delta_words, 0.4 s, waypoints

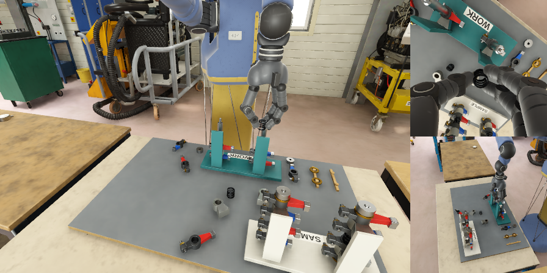R 166 288 573, 0 100 -1, 97 0 23, 13, tips 0 -18 176, 15 17 178, -15 17 179. Base. Camera 525, -1 51 86, 100 1 0

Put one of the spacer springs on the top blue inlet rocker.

R right 24 up 5 away 48 tipaway 1 cw 28 close 13t500509497i500494498m500492497 B500500500
